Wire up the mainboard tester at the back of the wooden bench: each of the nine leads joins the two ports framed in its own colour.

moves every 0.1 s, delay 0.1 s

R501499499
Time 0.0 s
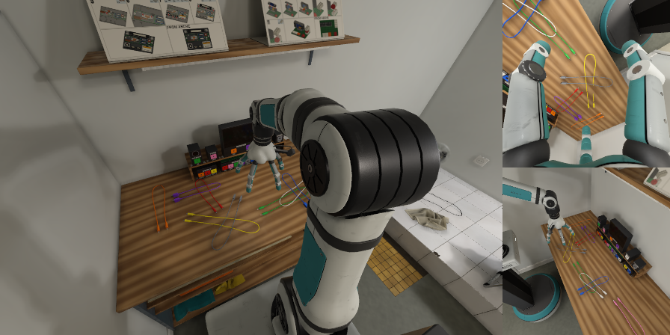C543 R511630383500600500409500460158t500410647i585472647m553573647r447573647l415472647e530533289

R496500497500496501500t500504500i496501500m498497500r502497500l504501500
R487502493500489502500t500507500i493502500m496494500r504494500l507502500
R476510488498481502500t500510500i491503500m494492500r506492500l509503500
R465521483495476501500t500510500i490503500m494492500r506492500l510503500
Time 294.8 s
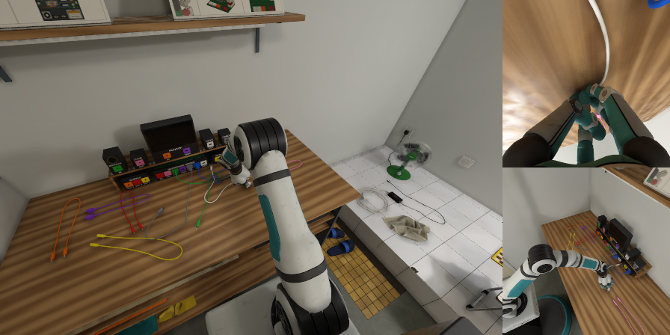C543 R487692423524592531557461572013t500529599i511498649m504510646r499496646l487495649e500565335

hold
hold
R502503499500498501500
R502506499500495501500
R502507499
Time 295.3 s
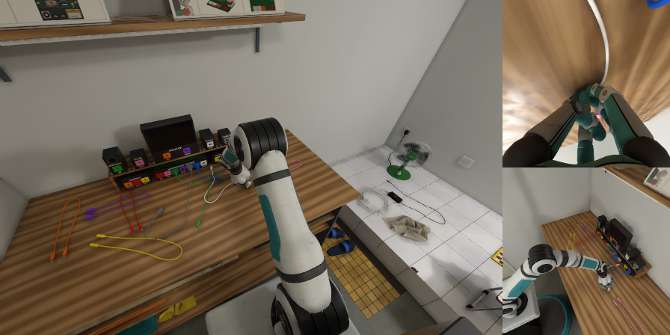C543 R487692423523592531557461573013t500529598i512498649m504510646r499497646l487495649e501565334

R502507500499499500500l510504495
Rm499495498
hold
Ri510495501m506508500r496509504l494499500
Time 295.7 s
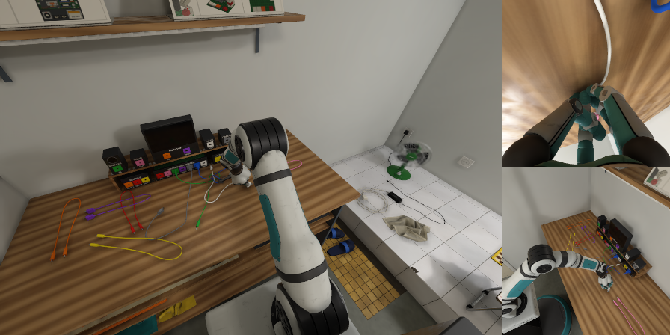C543 R487693423522592532553461575013t500529599i512498649m504511646r500496646l487495649e501565335

Rm507509500r495510504l489497500
Ri511495500m507509500r495510504l489496500
Ri510494500m507509499r494510504l489495500
Ri510493500m507510500r493509503l486492503
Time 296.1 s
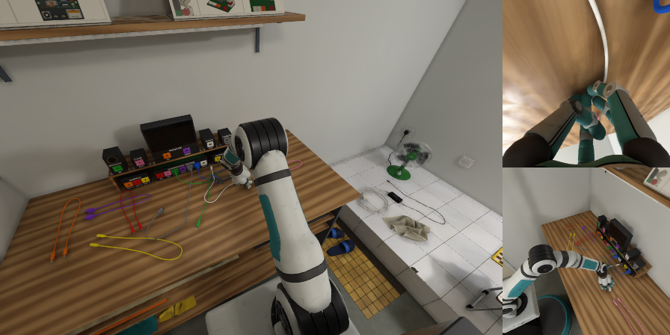C543 R487693423522592532553462575019t500528599i515497646m509518646r497504649l485496646e501565335

Ri510492499m504506500r493509502l480489506
Ri509491498r493509501l476487507
Ri510493498r493510501l476486507
Ri514495500r493510500l476485506
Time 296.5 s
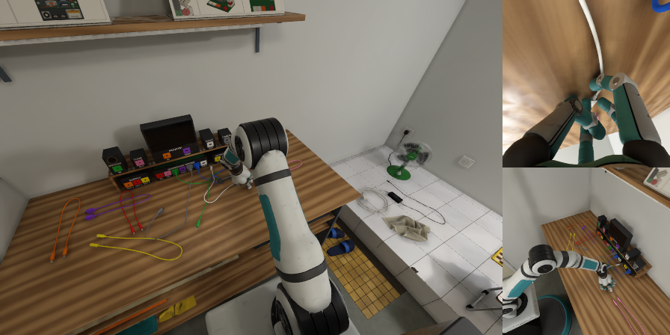C543 R487693424521592532553462575034t500528600i524488643m515526645r489514651l478494646e501565335

R503504497i510500503r493510500l479485506
Ri505502503r493510499l482485505
Ri500503503r497505498l487486505
Ri498504503r500500497l492487505
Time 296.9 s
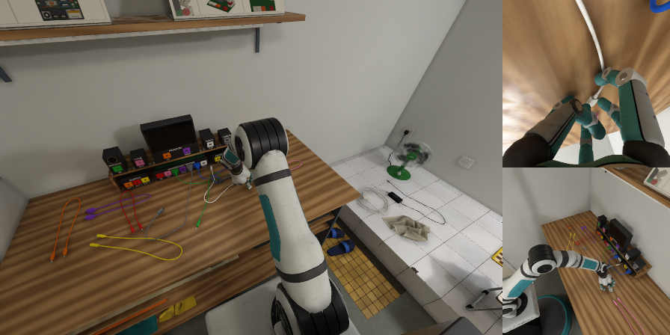C543 R487693424522592532553462575043t500528600i535488645m515526645r482525651l474491647e501565335

R503505498i496505503r502497496l496489504
R502499498i496504503l500490503
R502492499500502500500l501491503
R502486501500511500500i499499499l500494503
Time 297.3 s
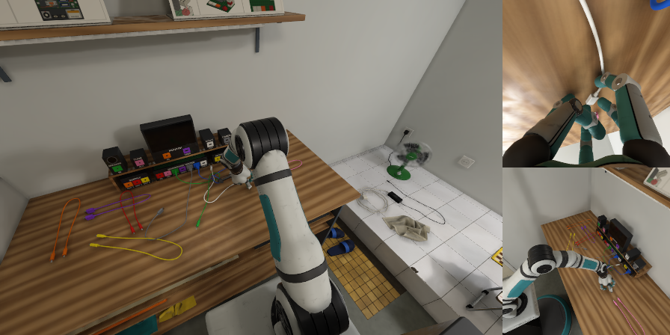C543 R487692423522592531553462575041t500528600i531492649m515526645r483523647l475487649e501565334

R502484505500521501500i501497498l496502503
R502489505500521501500i502497498m501499501l494506499
R501496503500511500500i503498499m501498501l493505498
Rl493502497
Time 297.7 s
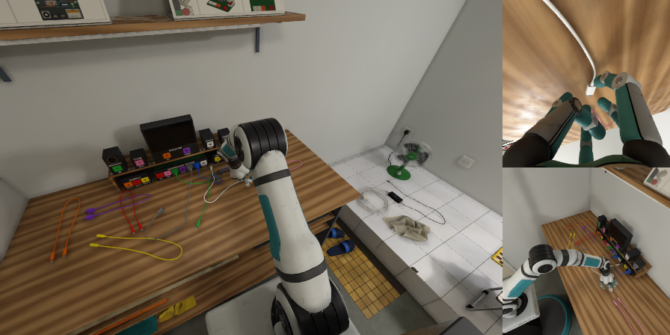C542 R493684432528593525570462561041t500528600i531490647m515525646r483523646l471487651e506562341

R501499499m501498500l497501497
R501499499m501499500
R501498501500505500500
R502496503500513500500
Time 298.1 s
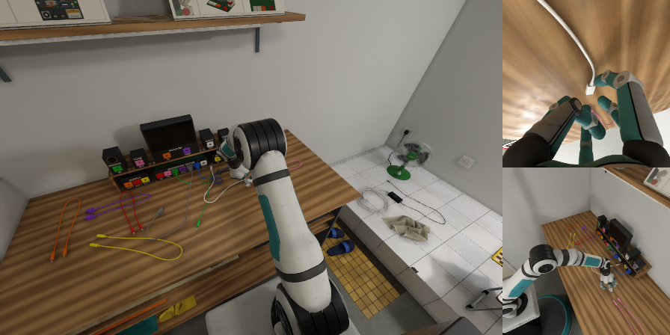C542 R493684432528593525570462560041t500528600i533490647m516523646r483523646l467489647e505562342

R502495506500520500500
R503494507500524500500
R503494508500525500500
R503494507500526500500
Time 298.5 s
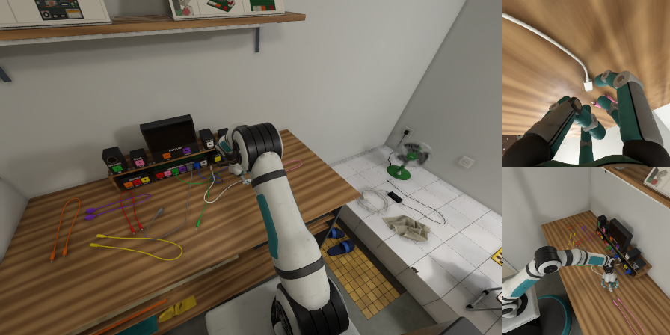C542 R493682434535593515585462536041t500528600i533490647m517523646r483523646l467489647e504567345

R503494507500526500500
R503494508500526500500
R503496505500518500500
hold
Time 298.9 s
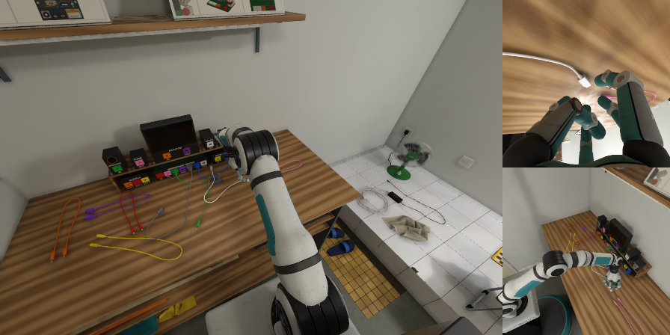C542 R494680437538593502592462505041t500528600i533490647m517523646r483523646l467489647e503575350

R501499499500501499500
hold
hold
R501499500
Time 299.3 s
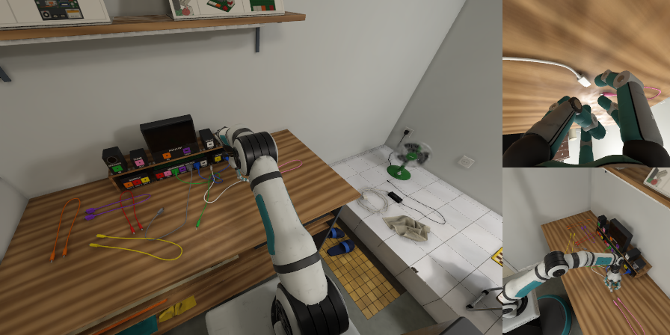C542 R494680437539592499592461499041t500528600i533490647m517523646r483523646l467489647e503577351

hold
hold
R501499500
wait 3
R501499500i517494499l484495499
Ri526491503l474492503
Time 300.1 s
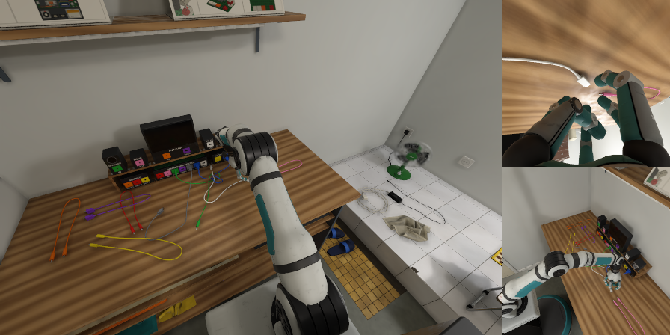C542 R494680437539592500592461499041t500528600i533490647m517523646r483523646l467489647e503577352

Ri526491502l474492502
Ri526491499l474492499
Ri526491496l473492496
Ri526492494l474492494
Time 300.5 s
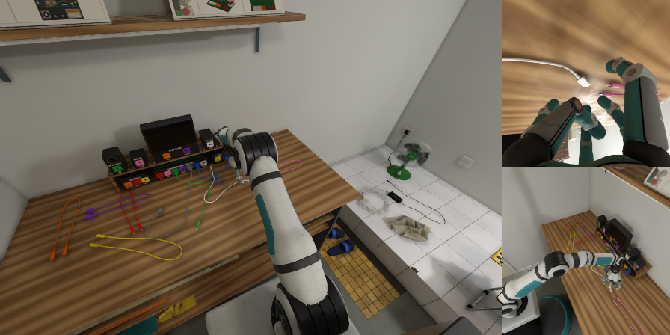C542 R494680437539592500592461499041t500528600i560480649m517523646r483523646l440481649e503577352

Ri526492491l474492491
Ri525492488l475492488
Ri520493490l480493490
Ri514495492l486495493
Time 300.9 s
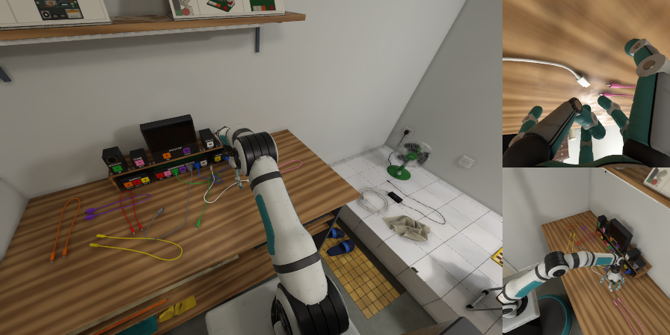C542 R494679437539592500592461499041t500528600i591470641m517523646r483523646l409471641e503577352

Ri510497495l491497495
Ri508498495l492497495
R500501499500501501500i507498495l492497495
R496513498500503501500i504499497l494498496
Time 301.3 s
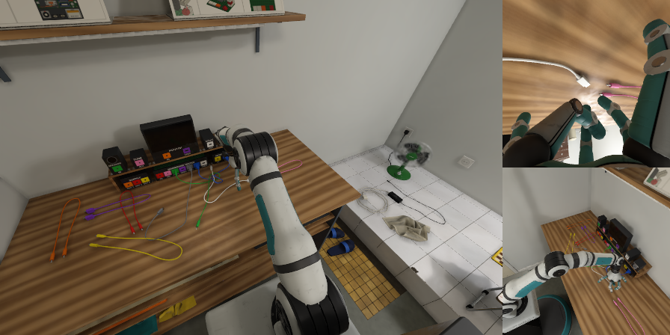C542 R494679437539592500592461499041t500528600i608465632m517523646r483523646l395466633e503577352

R493525497501504501500
R494526498
R498518499500501500500
R500511499
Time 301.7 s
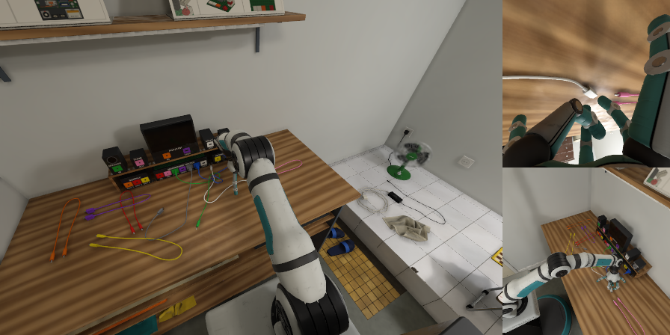C542 R492688437538593499592462495041t500528600i610464630m517523646r483523646l389464630e502582353

R501507499
R501504499
R501502499
R501501499i502499498l498499499
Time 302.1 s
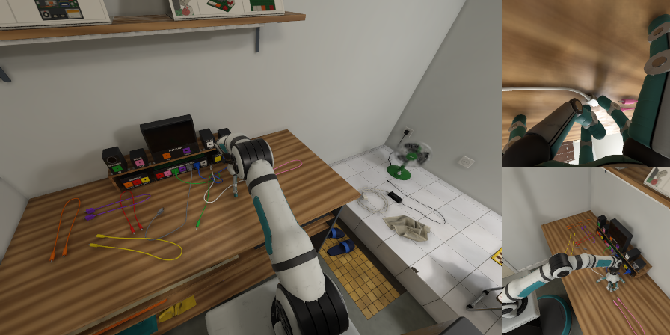C542 R492692437538593498592462495041t500528600i610464630m517523646r483523646l389464630e501585354

Ri503498497l498499498
Ri504497496l498499498
Ri505496495l501499500
Rm494491500r507491500l502500501
Rm493490501r507491501l503500502
Ri502500498r507491500
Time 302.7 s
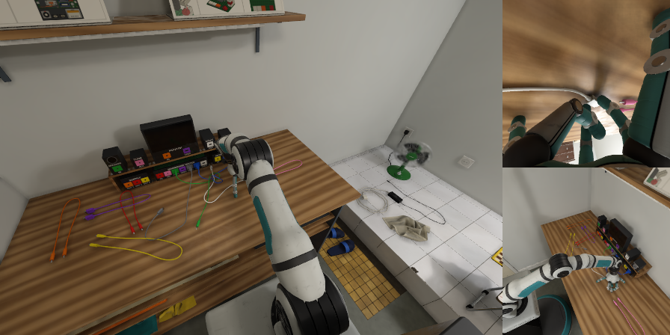C542 R492692437538593498593462495036t500528600i614462627m515520647r485520647l388464629e501585355

Ri499502501m492491500r508491500
Rm490493499r510492499l500499500
Ri499501501m487492497r513493498l499499499
Rm486492496r515492495l498500499
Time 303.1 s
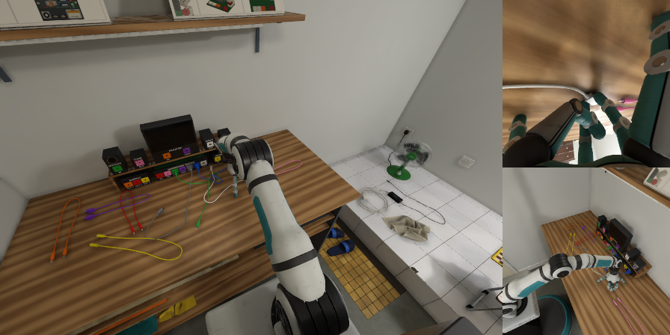C543 R487694430538592498592462494031t500528600i612463629m514515650r486515650l390464630e496588348

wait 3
R500503499
R500500499
R500497499
R501494499m487495495
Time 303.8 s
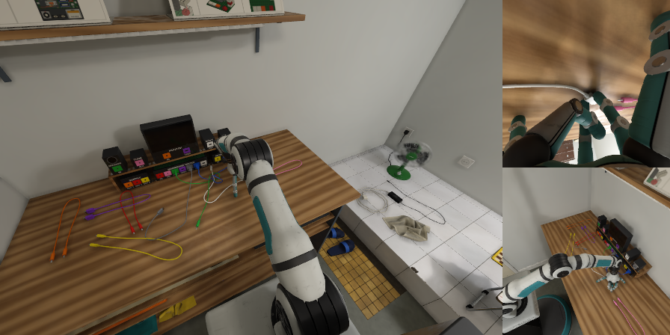C543 R487694430538592498592462494029t500528600i612463629m514514652r486513651l388463629e496588348

R501490499r514497495
R501487499
R501488499
R501491499
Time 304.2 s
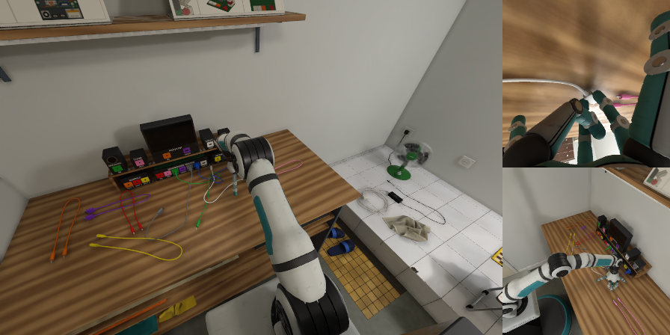C542 R492687437538593498592462495027t500528600i612463629m514512651r487511650l388463629e501582353

R501495499
hold
hold
Ri499501501l501501501
Ri488504509l512504509
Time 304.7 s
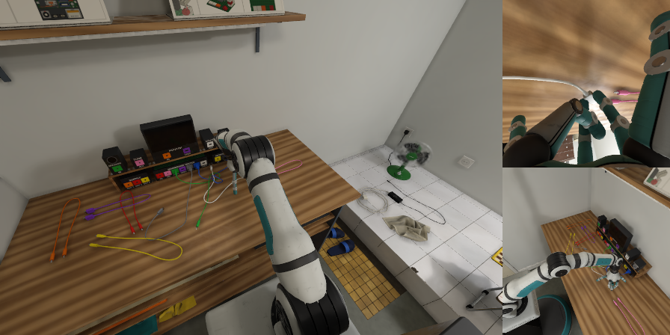C542 R492685437538593498592462495027t500528600i612463629m514512651r487511650l388463629e502581353

Ri479507514l523507515
Ri476508515l524508515
Ri475508512l525508512
Ri474508509l526509509
